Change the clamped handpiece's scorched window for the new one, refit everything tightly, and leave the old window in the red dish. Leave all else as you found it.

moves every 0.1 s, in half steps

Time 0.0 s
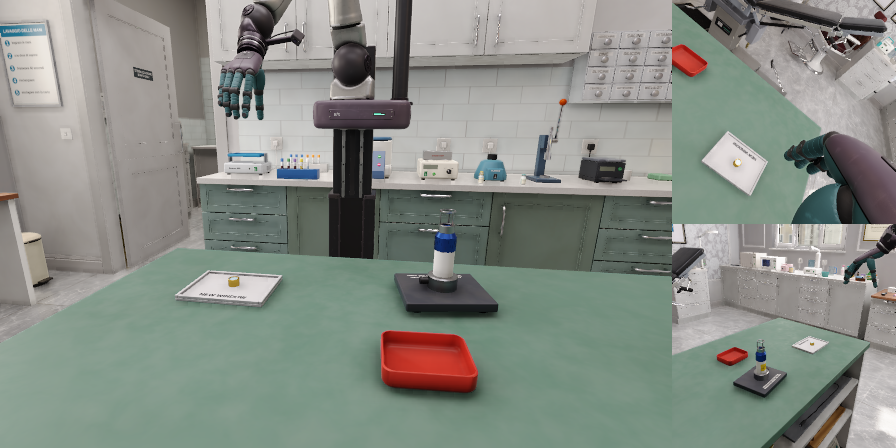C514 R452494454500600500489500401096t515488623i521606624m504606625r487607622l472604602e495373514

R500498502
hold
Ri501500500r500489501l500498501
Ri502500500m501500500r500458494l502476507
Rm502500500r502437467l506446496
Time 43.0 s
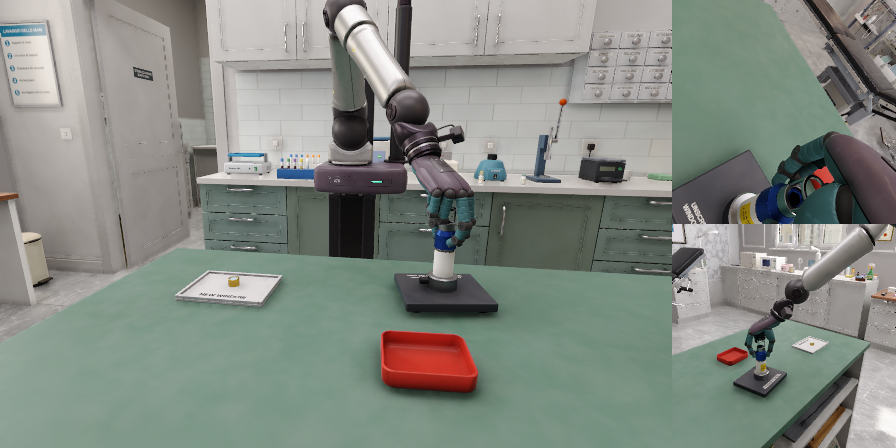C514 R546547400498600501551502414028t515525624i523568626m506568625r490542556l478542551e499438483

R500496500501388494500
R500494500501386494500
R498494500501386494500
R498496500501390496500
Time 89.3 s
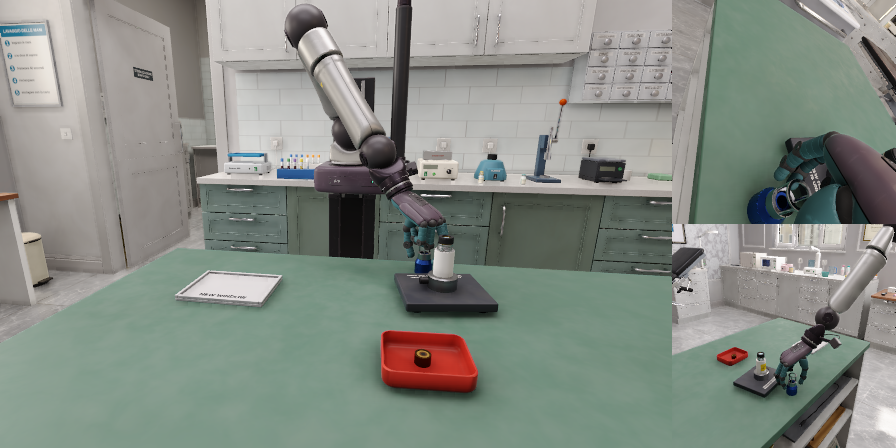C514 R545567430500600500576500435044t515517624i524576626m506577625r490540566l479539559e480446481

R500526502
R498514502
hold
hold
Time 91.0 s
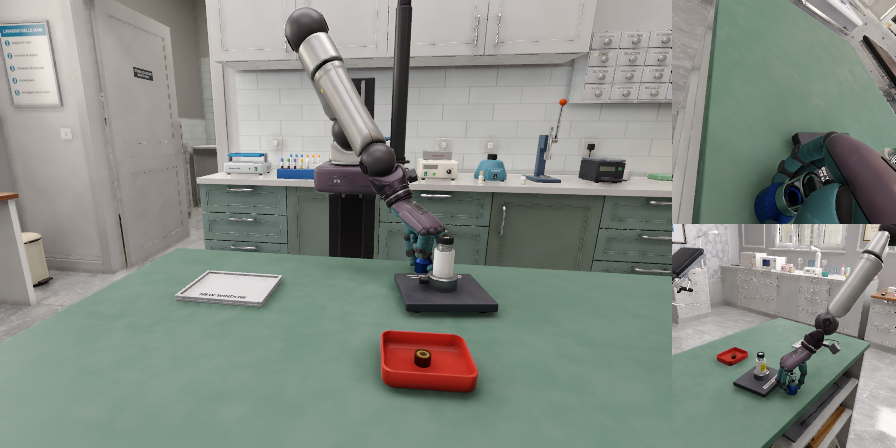C514 R545570430500600500576500435028t515525624i524568625m506568625r490540561l479540556e480448479

R500454502500482500500
R498436502500468500500r500501497l500500498
R498420502500460500500
R498410502500452500500
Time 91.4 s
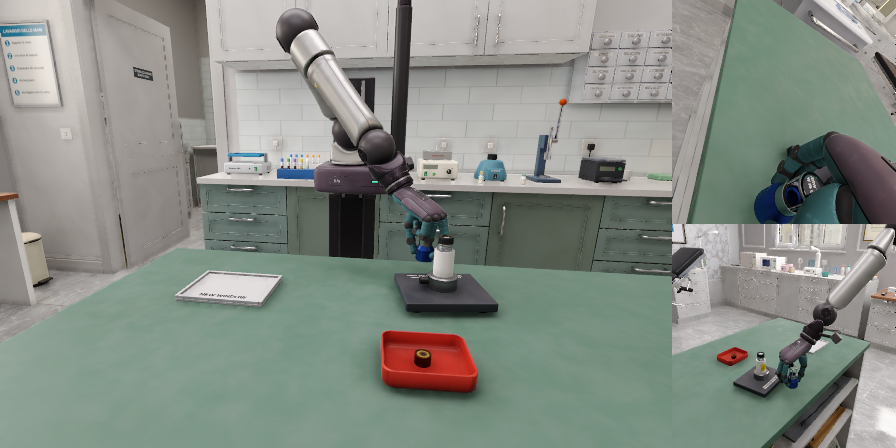C514 R545562430500600500584500445028t515524624i524568625m506568625r490541558l479540553e473447483

R498406500500450500500r500501498l500501498
R499410496500448500500e433536516
R499416487500448500500
R498424479500448500500r499501499l500501499
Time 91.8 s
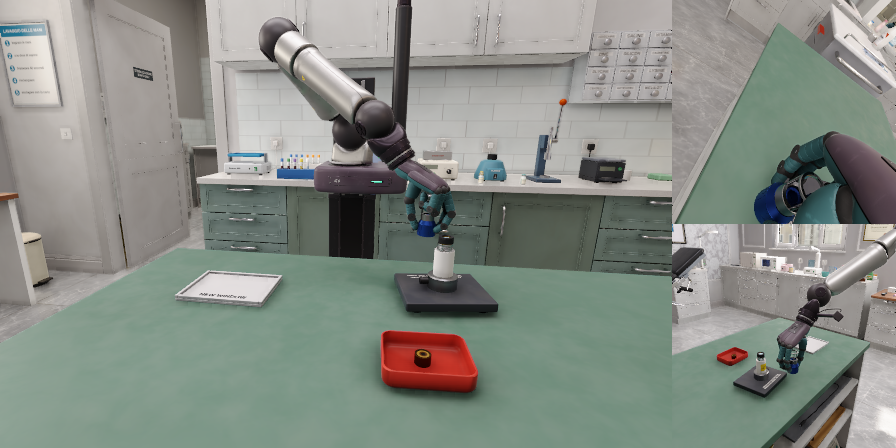C514 R545548429500600500595500470028t515524624i524568625m506567625r490542556l478541551e463452487

R499434469500448500500
R500444461500448500500
R502454451500448500500
R502466441502448500500
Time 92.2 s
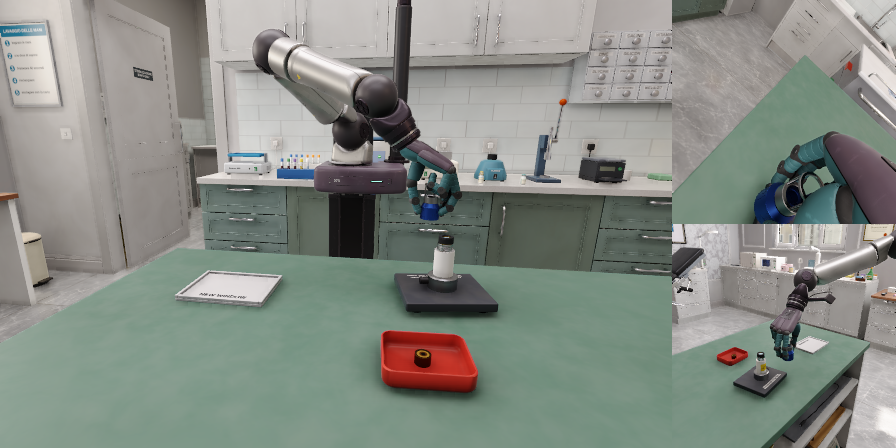C514 R545539424500600499600500497028t515524624i524568625m506567625r490542556l478542551e461459483

R503476431502448500500
R503486421500448500500
R504492415500448500500
R503498413500448500500
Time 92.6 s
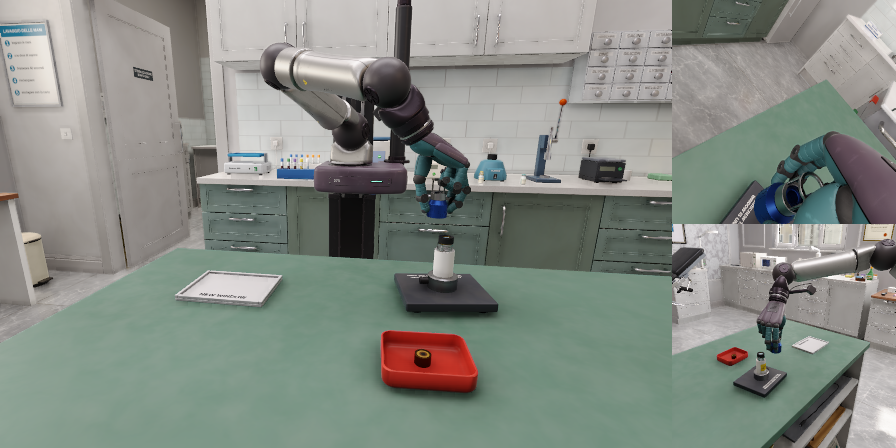C514 R545536412500600500597500524028t515524624i524568625m506567625r490542556l478542551e468469472

R504504417500450500500
R501514437500456500500
R501524459500464500500
R500524482500476500500
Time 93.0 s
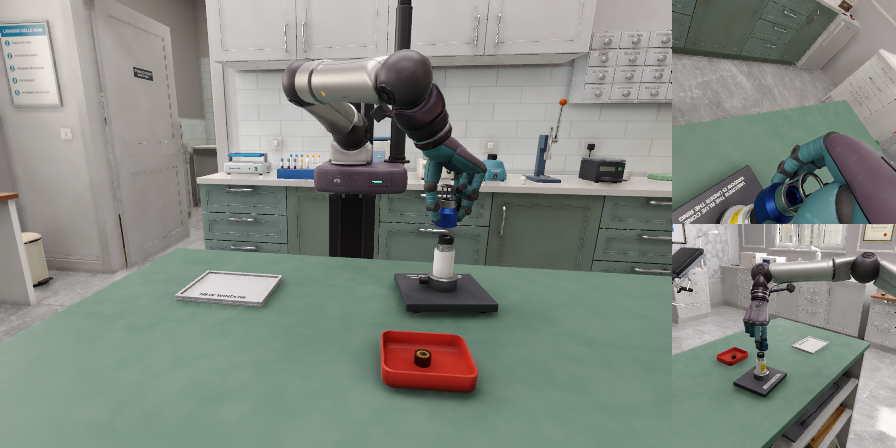C514 R546538401500600500588500547028t515524624i524568625m506567625r490542556l478542551e481478462

R497520493
hold
hold
hold
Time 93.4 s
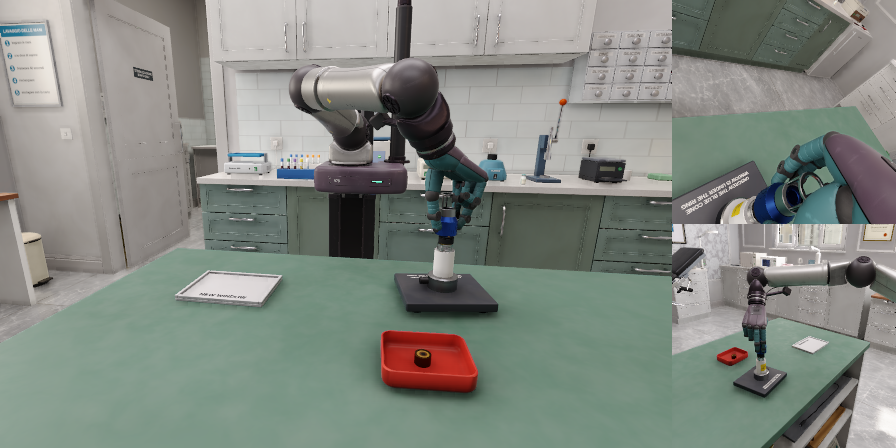C514 R546541399500600500585500552028t515524624i524568625m506567625r490542556l478542551e484481460

hold
R502498502
R504500501
hold
R502502502
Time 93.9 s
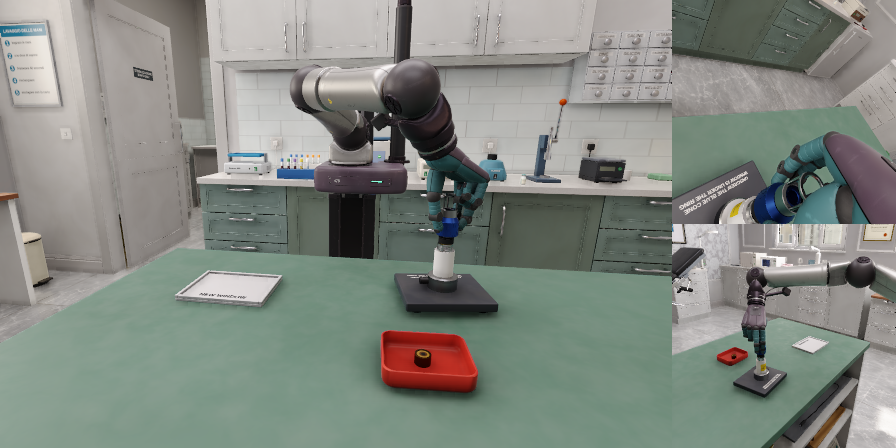C514 R546541399500600500585500552028t515524624i524568625m506567625r490542556l478542551e485481460

R500504502
R499508504
R500510502
R499510504
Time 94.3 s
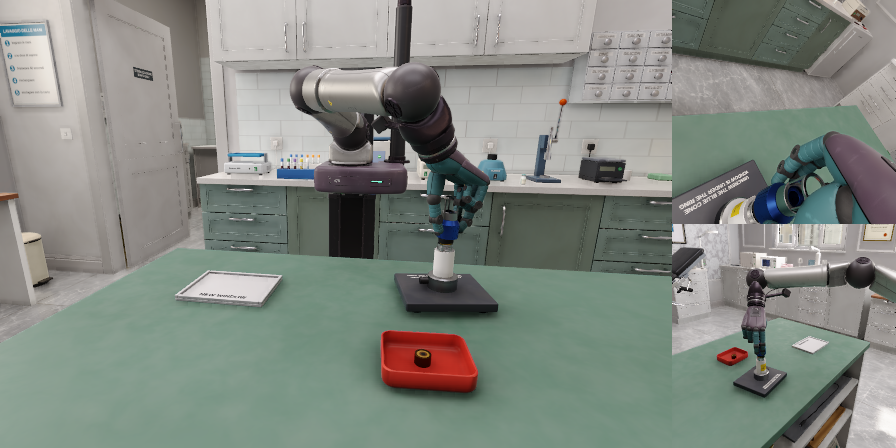C514 R547542399500600500585500552028t515524624i524568625m506567625r490542556l478542551e485482460

R498508502
hold
hold
hold
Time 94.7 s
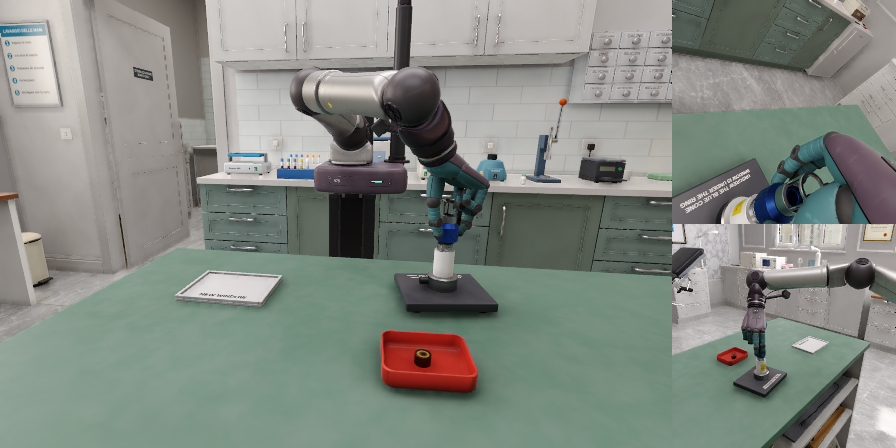C514 R546543399500600500585500552028t515524624i524568625m506567625r490542556l478542551e485482460

hold
R499500504
R499504504
R499510504
R498512502
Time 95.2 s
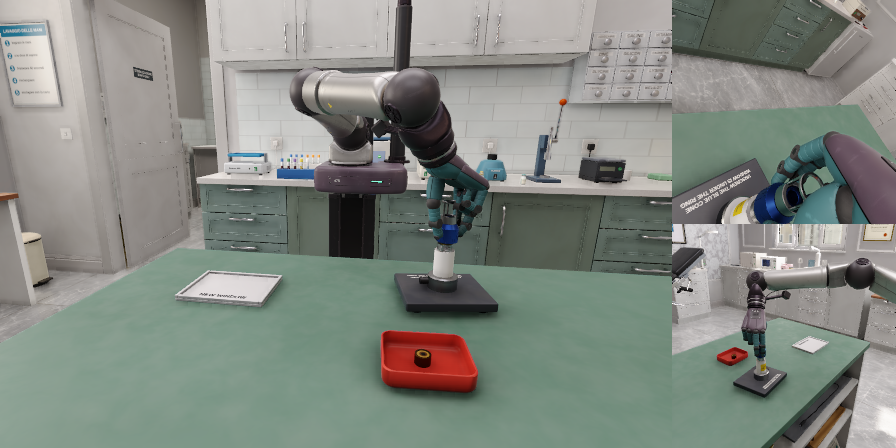C514 R547544399500600500585500552028t515524624i524568625m506567625r490542556l478542551e485482460

R498512502
R498510502
R498510502
R498512502500506500500
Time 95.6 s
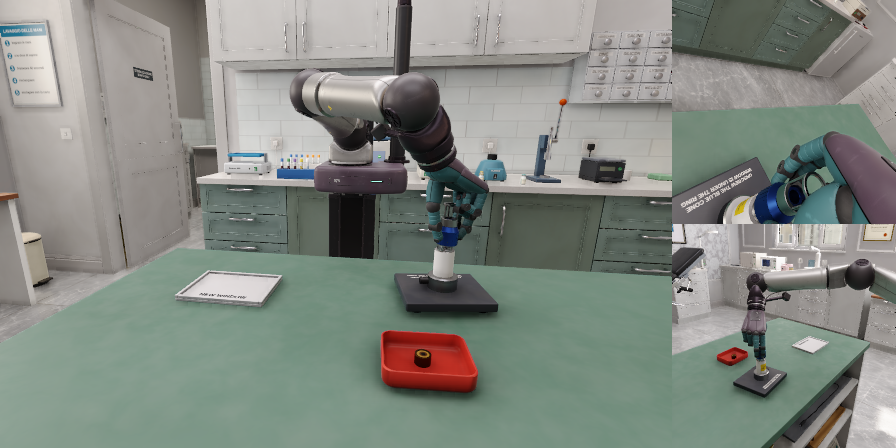C514 R547545399500600500585500552028t515525624i524568625m506568625r490542556l478542551e485483459

R498510502500536500500e460494514
R498510502500572500500t503516496r500501500e427472533
R497508503500604500500e407448552
R497506505500620500500e413426563
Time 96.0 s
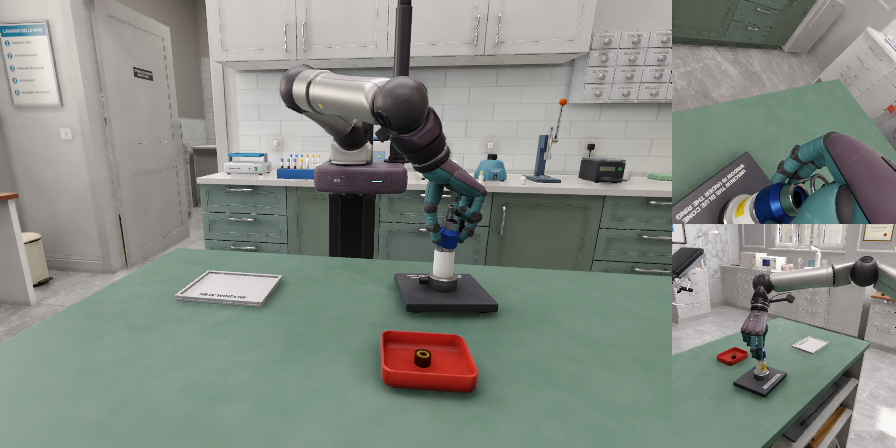C514 R546546399499600500596501527028t516524624i524568625m506567625r490543556l478542551e477480463

R499500504498626498500
R501498504498626498500t500518496m499495499
R501500504498626498500
R501500504498626500500
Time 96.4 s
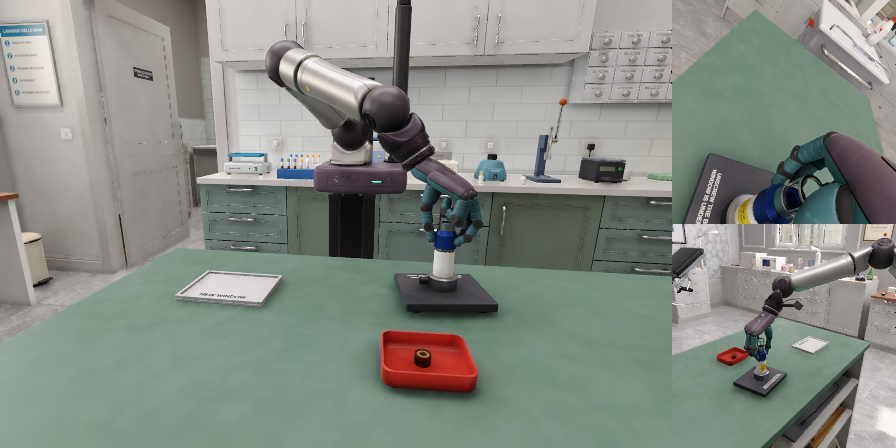C514 R546547399499600500593501462028t515523625i524567625m505566624r490543556l478542551e471464473

R501502504500622500500
R501502504498616500500
R499500504498610500500e711384556
R499498504498602500500
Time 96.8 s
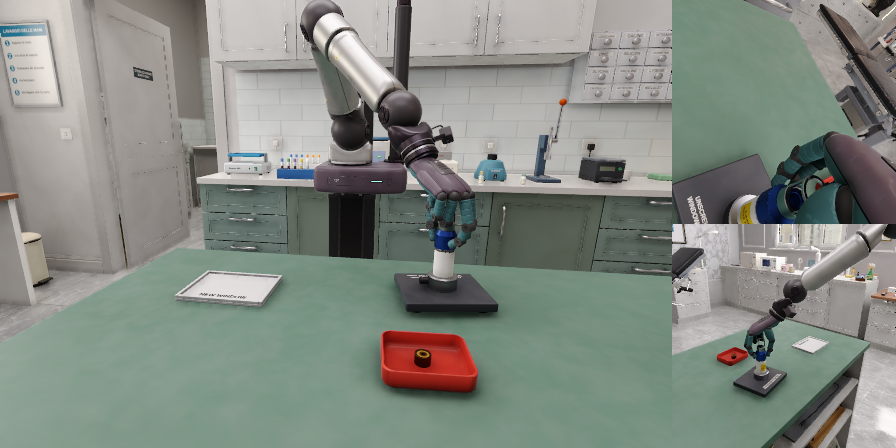C514 R546547399499600501553501415028t513523624i524566625m505566625r490543556l478542551e494441481

R500498502498598500500t506518495i499494498e717448555
R502498502498600500500e711476554
R502498502498604502500
R504496501498612502500t504517496i499491498m501493498e686520546
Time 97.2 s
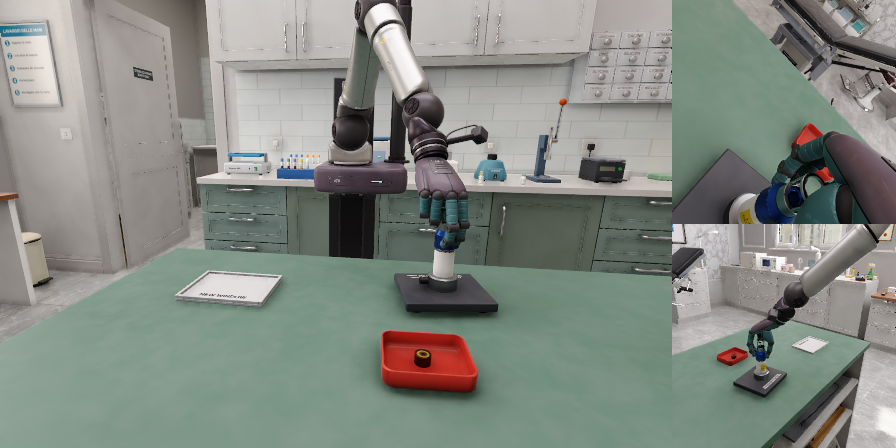C514 R546547400501600501503501400028t515524624i524568625m505567625r490543556l478542551e525434489

R504496501497618503500
R504496501497624503500
R504496501497626503500
R506496501499626504500
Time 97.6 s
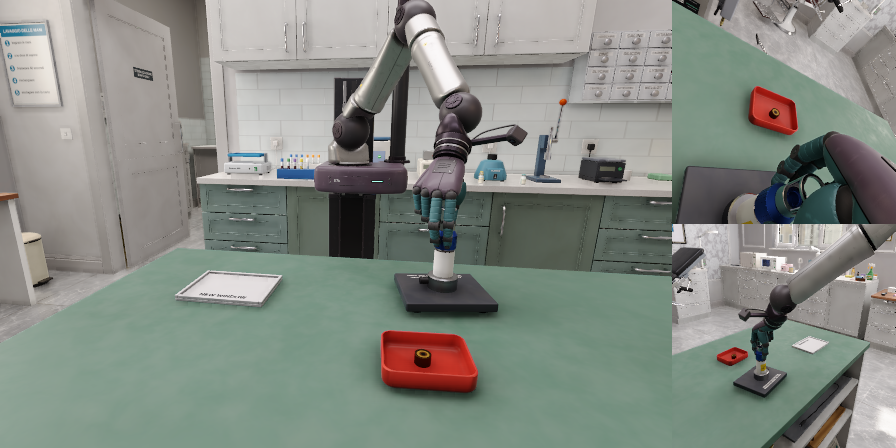C514 R546547400501600500443501418028t515524624i524567625m506567625r490543556l478542551e547440493

R506496501500626502500
R506498501500626502500
R506498501500626500500
R506498501500626500500
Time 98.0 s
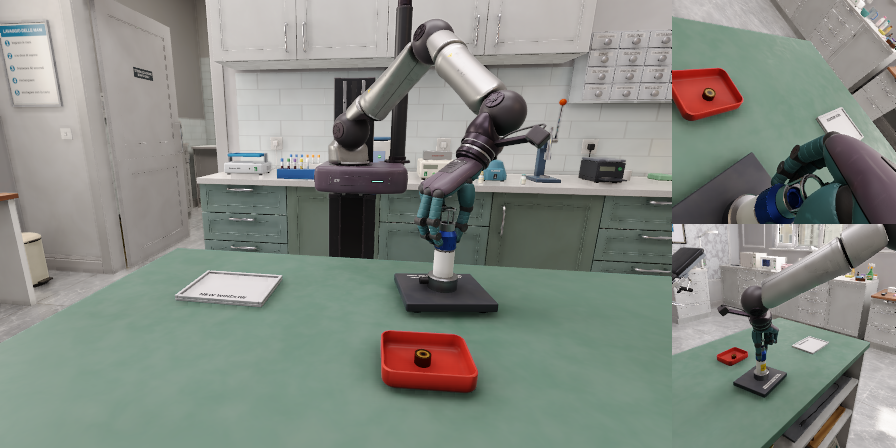C514 R546547400500600499404500470028t514523624i524567625m506567625r490543556l478542551e556453487

R506498501502626500500
R506498501502600500500
hold
hold
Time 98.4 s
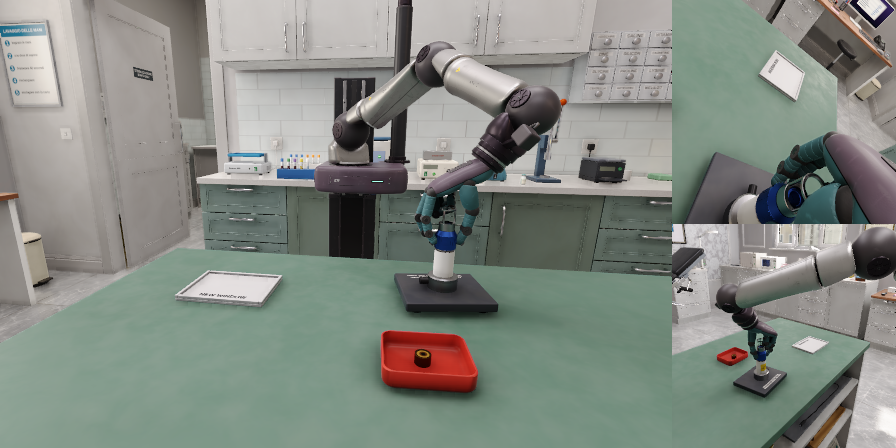C514 R546547400500600500404500526028t513524624i524567625m506568625r490543556l478542551e556466477

Rt506517496
hold
hold
Rt505515497i498492498
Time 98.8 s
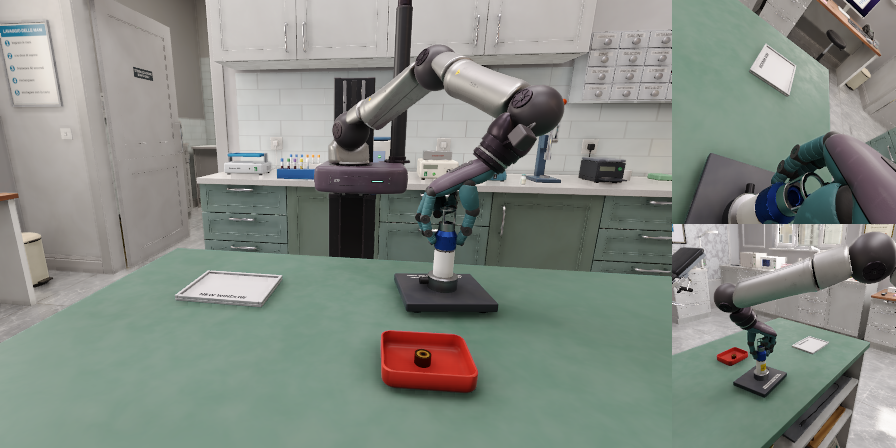C514 R546547400500600500405500531028t515525624i524568625m506568625r490543556l478542551e555467476

R502498498500496500500t502507499i499496499m500497499
R502498500500490500500t500499500i501500500m500501500
R502498500500482500500t500497500i501502500m500503500
R502498502500460500500t500495500i500504500m500504500
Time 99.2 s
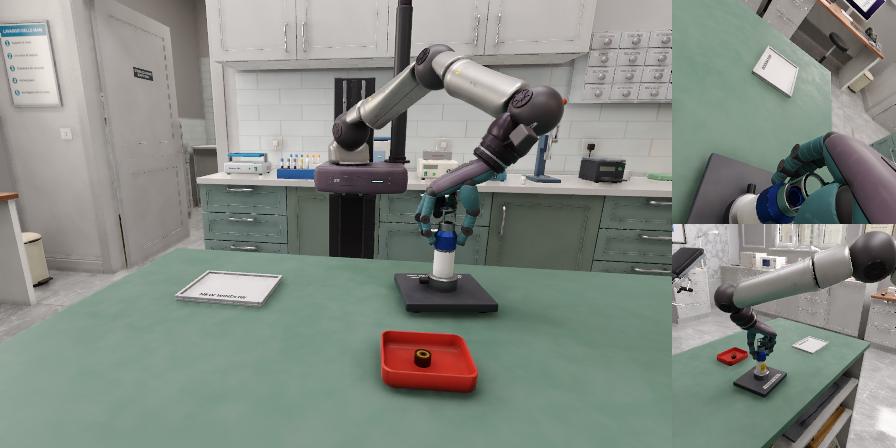C514 R546547399500600500404500527032t514523624i525570625m506570625r490543556l478542551e556467477

R502498502500436498500t501493500i499507500m500507500r500499502l500499501e508446541
R501496504500410500500t500496500m500506500r500500504l501498505
R499496504500392500500i500503500m500503500r500499503l501499504
R501496504500380500500r500498506l501498504
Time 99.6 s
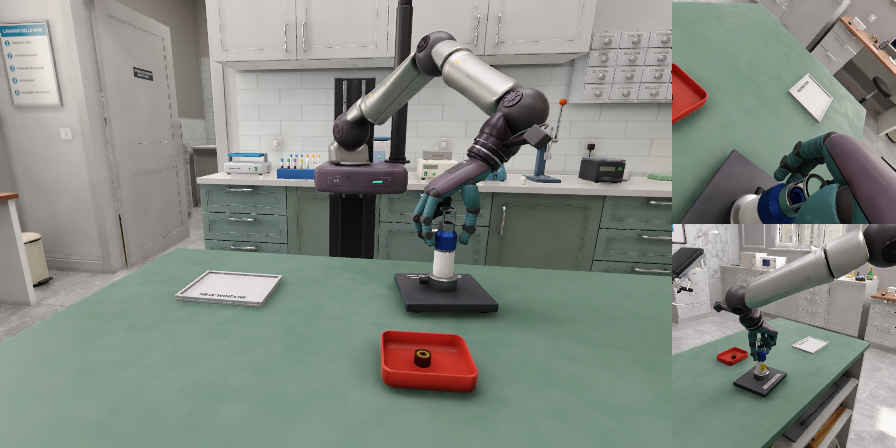C514 R546547399500600500401500489044t515517624i524576625m506577625r490542559l478540554e557457484

R501498504500374500500l501498503
R501498504500372500500r500500503l501499503
R501498504500372500500r500500502
R501498504500372500500r500500502l500500501
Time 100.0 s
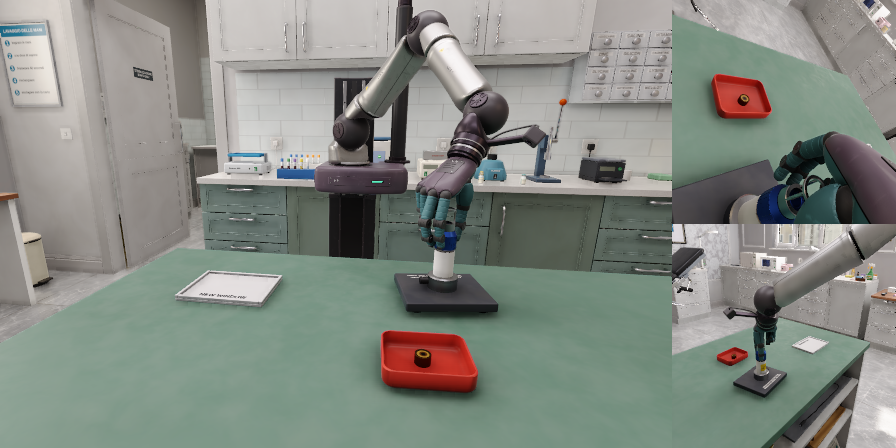C514 R546547399500600501429501430044t515517624i524576625m506577625r490541564l479538558e551444492

R499498504498374500500l500500501
R499498504498378500500
R499496504498382498500l500501501
R500496502498390498500
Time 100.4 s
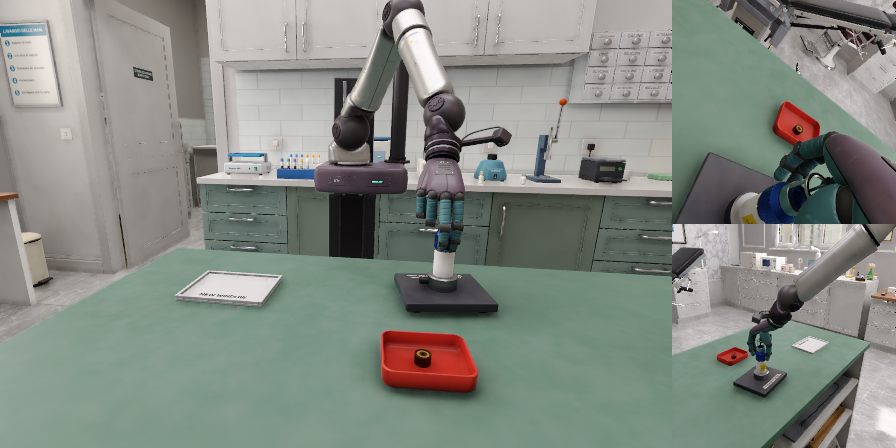C514 R546548400499600502486502401044t515517624i524576625m506577625r490541565l479539559e534436491

R500494500497396497500e302500449
R498490498497402497500
R498490498497400497500e286552450
R498490498498396498500e280584448
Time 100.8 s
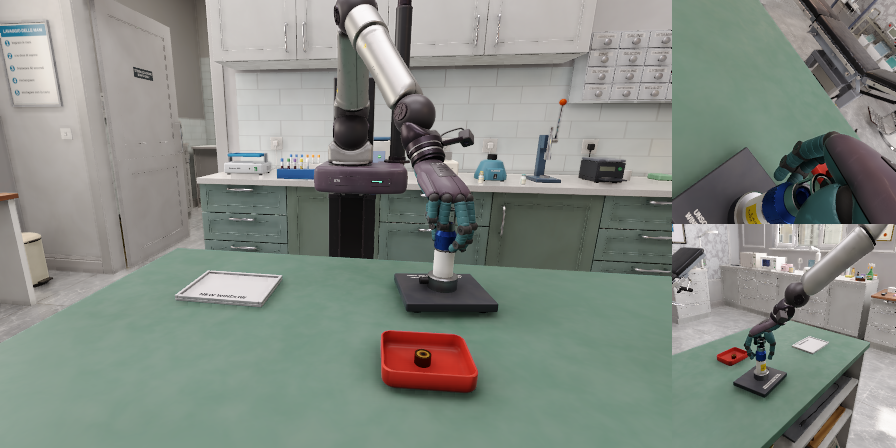C514 R547548400498600501540502408044t515517624i524576625m506577625r490541566l478539559e505437483

R497488497499390496500e289620446
R497488497499382494500e311648445
R493486494499378494500r500500501e353664444
R493488496499374494500e408662441
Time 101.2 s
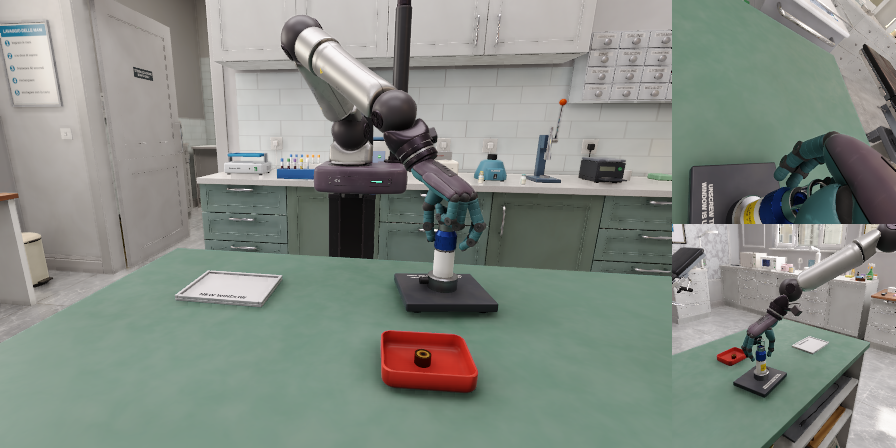C514 R547547400498600501585502447044t515517624i524576625m506577625r490541566l478539559e476456475

R492492498499374496500
R494496501501372496500
R496498501500372498500
R500500502502374498500
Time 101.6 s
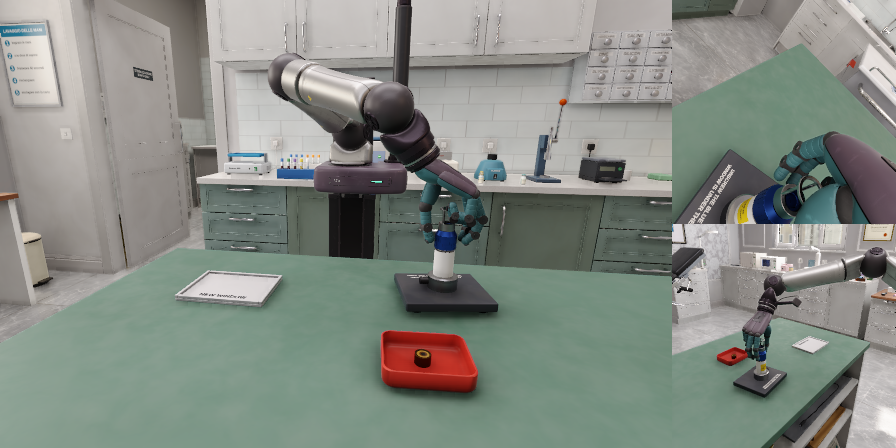C514 R546546399499600499599501511044t515517624i524576625m506577625r490541566l478539560e473476466

R499500504502400498500
R501500504502436498500
hold
hold
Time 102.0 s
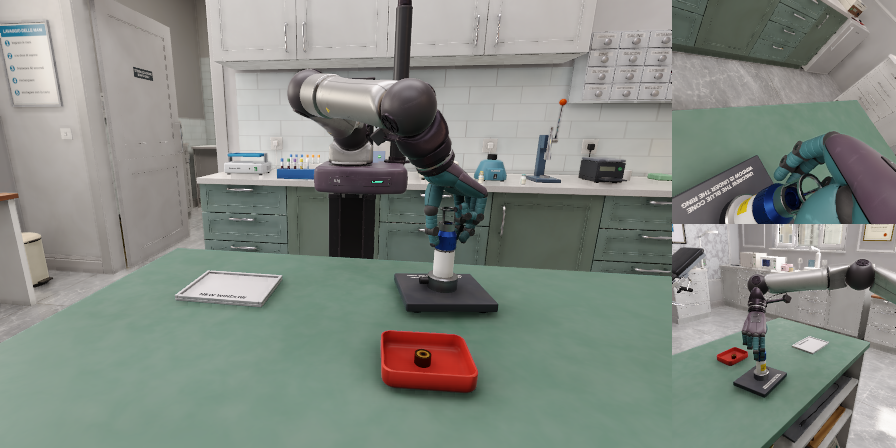C514 R546547399501600500586499551044t515517624i524576625m506577625r490541566l478539560e484483460

hold
hold
Rt500502500i500497500m500497500
Rt500504500i500495500m500495500
